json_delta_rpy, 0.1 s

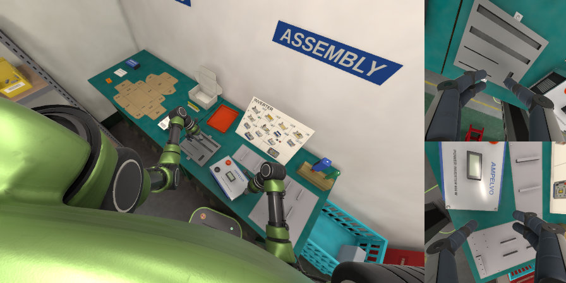R 360 -99 181, 25 1 -97, 88 -42 22, 60, tips 0 -40 146, 12 38 146, -12 38 146. L 516 306 149, 0 -1 -100, 5 -100 1, 30, tips 0 24 146, 12 -23 146, -12 -23 146. Base. Camera 94 24 1015, 45 18 -87, 36 -93 0

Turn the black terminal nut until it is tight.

{"right": {"position": {"x": 0.8, "y": -6.9, "z": 2.5}, "rotation": {"roll": -0.2, "pitch": -0.8, "yaw": -0.2}}}
